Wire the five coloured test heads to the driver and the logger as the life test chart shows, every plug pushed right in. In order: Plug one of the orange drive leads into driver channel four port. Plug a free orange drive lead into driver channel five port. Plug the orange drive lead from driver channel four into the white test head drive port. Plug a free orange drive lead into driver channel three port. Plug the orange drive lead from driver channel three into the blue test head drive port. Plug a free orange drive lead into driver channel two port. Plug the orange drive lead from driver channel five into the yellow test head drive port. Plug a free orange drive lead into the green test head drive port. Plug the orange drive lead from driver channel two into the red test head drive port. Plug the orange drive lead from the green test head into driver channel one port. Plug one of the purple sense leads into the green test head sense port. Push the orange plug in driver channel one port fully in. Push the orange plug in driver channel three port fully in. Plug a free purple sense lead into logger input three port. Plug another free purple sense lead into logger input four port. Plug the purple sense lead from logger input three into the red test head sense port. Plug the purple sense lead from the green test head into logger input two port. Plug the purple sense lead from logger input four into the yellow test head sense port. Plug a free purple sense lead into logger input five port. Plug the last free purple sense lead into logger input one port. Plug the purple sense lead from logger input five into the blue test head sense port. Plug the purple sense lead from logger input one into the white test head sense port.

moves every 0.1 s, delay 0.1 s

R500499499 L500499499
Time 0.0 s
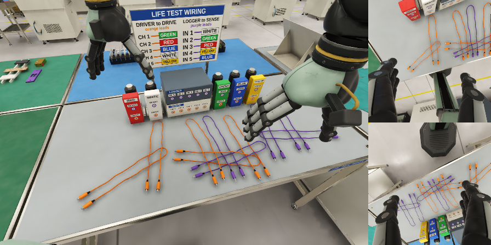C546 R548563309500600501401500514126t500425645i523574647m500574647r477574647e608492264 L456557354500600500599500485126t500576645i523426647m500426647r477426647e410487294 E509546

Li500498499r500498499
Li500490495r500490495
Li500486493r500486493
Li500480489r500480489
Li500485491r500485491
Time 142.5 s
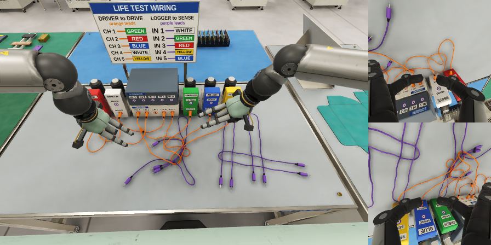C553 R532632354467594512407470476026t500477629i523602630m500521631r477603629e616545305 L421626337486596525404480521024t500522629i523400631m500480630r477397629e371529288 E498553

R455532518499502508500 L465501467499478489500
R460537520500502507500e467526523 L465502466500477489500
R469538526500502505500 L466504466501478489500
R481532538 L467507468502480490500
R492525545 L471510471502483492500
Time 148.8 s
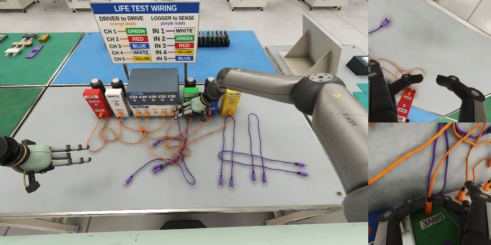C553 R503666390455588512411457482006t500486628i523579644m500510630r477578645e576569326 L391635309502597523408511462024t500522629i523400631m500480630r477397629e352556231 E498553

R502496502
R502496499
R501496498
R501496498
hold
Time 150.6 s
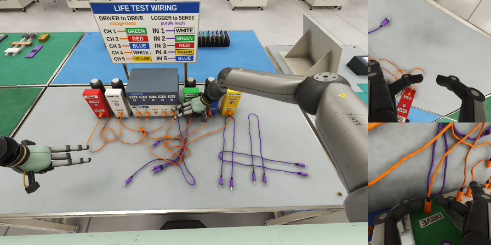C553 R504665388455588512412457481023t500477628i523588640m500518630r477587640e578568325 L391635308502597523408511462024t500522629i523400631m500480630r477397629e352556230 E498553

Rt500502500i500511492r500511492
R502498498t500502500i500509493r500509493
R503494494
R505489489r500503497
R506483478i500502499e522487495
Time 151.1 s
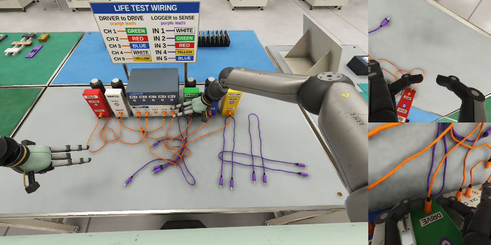C553 R504664387455588512411457481023t500479629i523601630m500520631r477601630e579568324 L391635308502597523408511462024t500522629i523400631m500480630r477397629e352556230 E498553

R504479466500499500500
R497480457500496499500
R490484455500490499500
R488488466501481498500i500501499
R490492480501472496500r500500501
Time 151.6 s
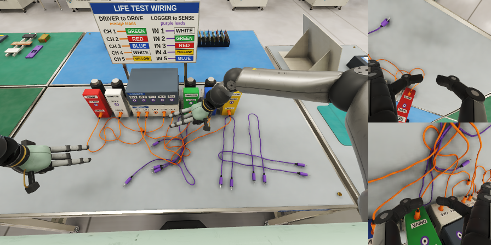C553 R502654368455589508413459471023t500479629i523601631m500520631r477602629e591561321 L390635309502597523408511462024t500522629i523400631m500480630r477397629e352556231 E498553

R490494488502468495500i500502498e471482513
R489493490503468496500r500500501e469480512
R489492490503468497500
R489492491503468497500
R489492492504468497500r500501499
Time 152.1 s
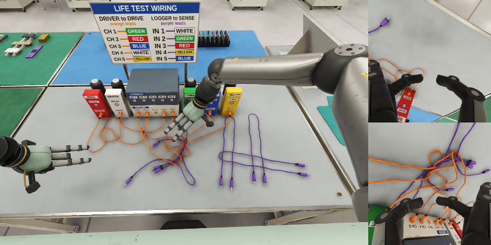C553 R497651361464592488443468424023t500479629i523601631m500520631r477601630e579553326 L391636308502597523408511462024t500522629i523400631m500480630r477397629e352556230 E498553

R488493493504468498500r500502498
R487493494504468498500
R487495494505468499500
R486499493505469500500
R487502493505469500500
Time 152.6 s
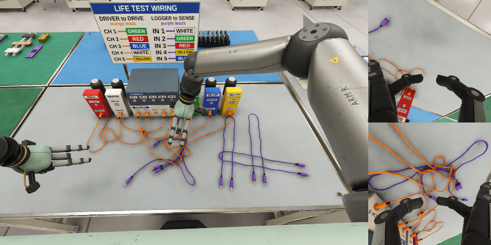C553 R490648357478595478497477403023t500479629i523601631m500520631r477601631e560544329 L391636308502597523408511462024t500522629i523400631m500480630r477397629e352556230 E498553

R489506494505468501500e463492497
R492510496505468502500e469499497
R494513497505469502500e476510498
R496514497504471502500e480514499
R498516497503475502500e483515499
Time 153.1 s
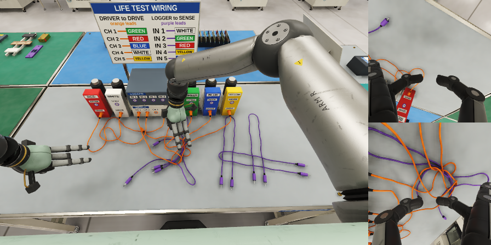C553 R484654355490597477554486417023t500479629i523601631m500520631r477601631e543542328 L391635308502597523408511462024t500522629i523400631m500480630r477397629e352556231 E498553

R499516498503482502500e489515500
R500515498502490501500e493517499
R500510499
R501506499
hold
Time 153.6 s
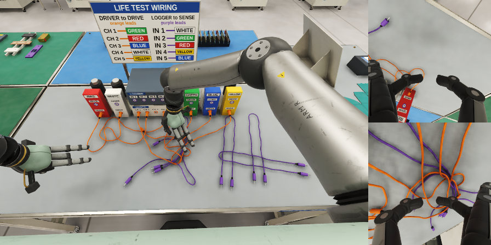C553 R484661355493597478572489431023t500479629i523601631m500520631r477601631e538550327 L391635308502597523408511462024t500522629i523400631m500480630r477397629e352556230 E498553

hold
hold
B500504500
B499515500
B498529500
B498537500
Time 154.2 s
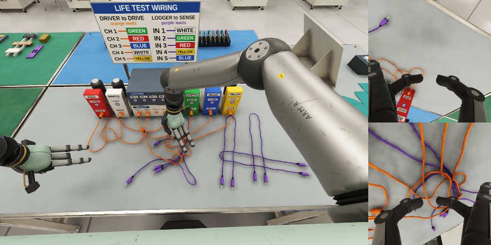C553 R483661355493597478572490431023t500479629i523601631m500520631r477601631e536550327 L390634308501597523408510462024t500522629i523400631m500480630r477397629e350556230 E498553

B498536500
B499528500
R505499499500500501500 B500514500
hold
hold
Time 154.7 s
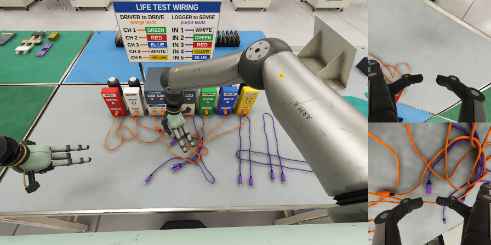C553 R485661355494597478571489431023t500479629i523601631m500520631r477601631e542550328 L392636309503597523408511462024t500522629i523400631m500480630r477397629e356556231 E498553

R503499499
hold
hold
hold
hold
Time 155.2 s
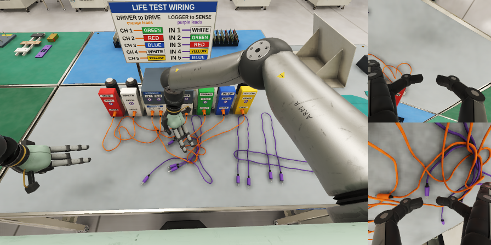C553 R483661355493597478572490431023t500479629i523601631m500520631r477601631e538550327 L391635308502597523408511462024t500522629i523400631m500480630r477397629e352556230 E498553

hold
hold
R501504499500499500500
R501510499500497500500
R502515499500496500500e494519498
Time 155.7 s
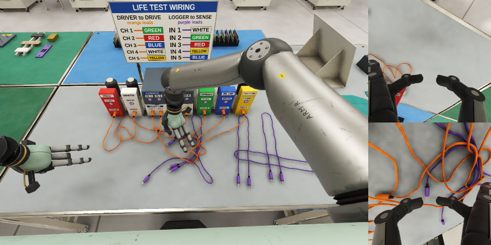C553 R484662355493597478572490431023t500479629i523601631m500520631r477601631e538551327 L391635308502597523408510462024t500522629i523400631m500480630r477397629e352556231 E498553

R502517500500496500500e493523497
R503517499500497500500e493522497
R502514499
R501511499
R500507499
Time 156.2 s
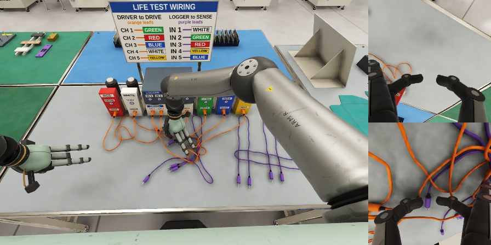C553 R484671355494597477576489436023t500479629i523601631m500520631r477601631e536560326 L391635308502597523408511462024t500522629i523400631m500480630r477397629e352556230 E498553

R501504498i500503497
hold
Rt500499502i500504496
Rt500502502i500502498m500496500r500502498
Rt500503502m500495500
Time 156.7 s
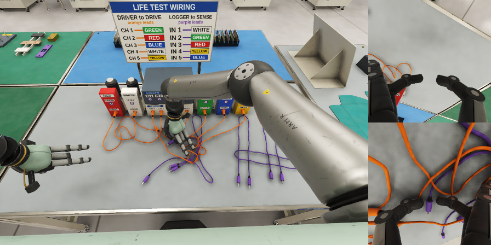C553 R484673355494597478576490436022t500480627i523601630m500520631r477601631e535561326 L391635309502597523408511462024t500522629i523400631m500480630r477397629e352556231 E498553

Ri500501499m500495500
R502502497t500503502m500495500
Rm500495500
Rt500502501m500495500
Rt500503501m500495500
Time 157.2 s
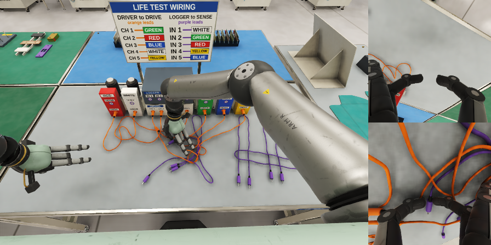C553 R484672355494597478576490436010t500484628i523601631m500512631r477600632e535561326 L391635308502597523408511462024t500522629i523400631m500480630r477397629e352556231 E498553

Rt500503501m500495500
Rt500500501m500498499
Rt500503499i500499500m500493496r500501499
Rt500506497i500497503m500488493r500497502
Rt500507497i500494505m500487492r500494505
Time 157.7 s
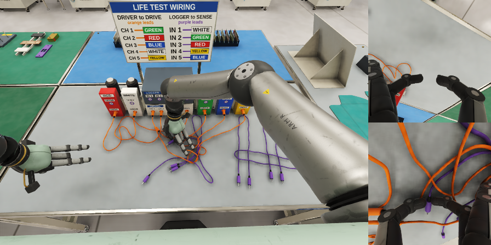C553 R484672355494597478576490436007t500485628i523599632m500510631r477599632e535561326 L391635309502597523408511462024t500522629i523400631m500480630r477397629e352556231 E498553

R502500498i500494505r500494505 L501499499
R502496498i500493505r500495503
R502491498i500494504m500487492r500496503
R502486498i500496503m500488494r500497502
R501483499t500505498i500494503m500492496r500495503
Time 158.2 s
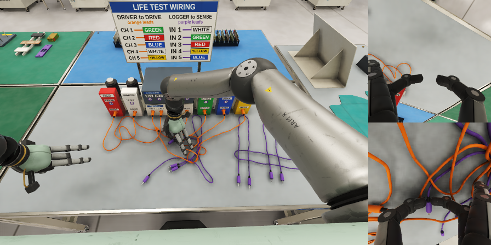C553 R484670355494597477576489436006t500485629i523591639m500509631r477591639e536560326 L391635308502597523408511462024t500522629i523400631m500480630r477397629e352556230 E498553

R501481499t500504498i500495503m500493496r500498501
R501483499i500498501m500493496r500498501
R501487499i500497502r500498501
R501492499
hold
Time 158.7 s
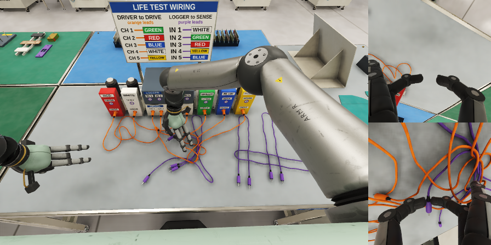C553 R484662355494597477576489436006t500485629i523586642m500509631r477586641e538554327 L391635308502597523408511462024t500522629i523400631m500480630r477397629e352556230 E498553

R501498498i500499500r500498501
hold
R501499499
R501501499i500498501r500498501
R501506499
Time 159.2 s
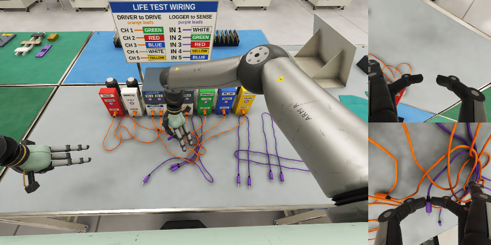C553 R484662355494597477576489436006t500485629i523583643m500509631r477584642e539553327 L391635308502597523408511462024t500522629i523400631m500480630r477397629e352556230 E498553

R501512499
R501516499
R501518499
R501515499
R501510498
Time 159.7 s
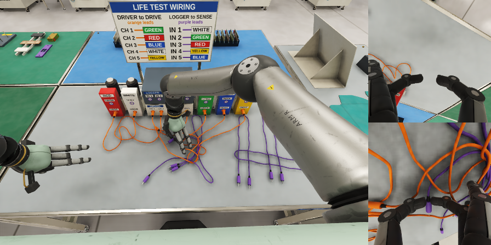C553 R484670355495597477576489436006t500485629i523581644m500509631r477583643e536559326 L391635308502597523408511462024t500522629i523400631m500480630r477397629e352556230 E498553

R501505499
R501503499
Rt500501499i500504498m500499498r500506496
Rt500496500i500514491m500506499r500513492
Rt500494501m500510499r500513491
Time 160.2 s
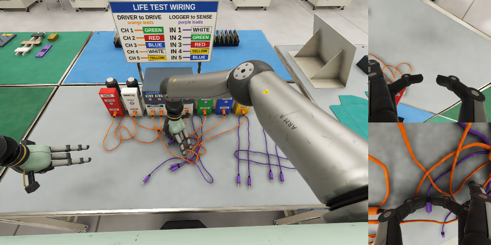C553 R484672355495597477576489436007t500485629i523584642m500509631r477585642e535561326 L391635308502597523408511462024t500522629i523400631m500480630r477397629e352556231 E498553

Rt500494500i500514490m500510500r500513491
Ri500510492r500509492
hold
Rt500499500m500501500
R501498499
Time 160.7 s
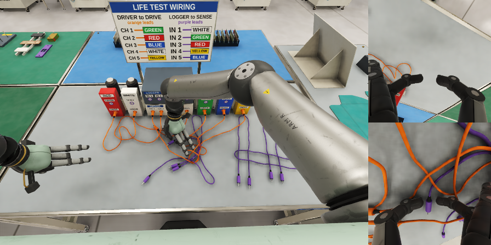C553 R484672355494597477576489436022t500479629i523601630m500519631r477601630e535561326 L391635308502597523408511462024t500522629i523400631m500480630r477397629e352556231 E498553

R501494499
R501490499
R502485499
R501483499i500501499
R501485498
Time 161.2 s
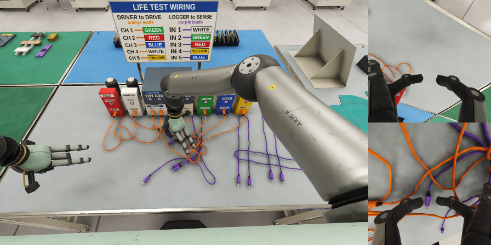C553 R485668355494597478576490436023t500479629i523602630m500520631r477602629e537558326 L391635308502597523408511462024t500522629i523400631m500480630r477397629e352556230 E498553

R501488498
R501493499
R501496499i500502499
hold
hold
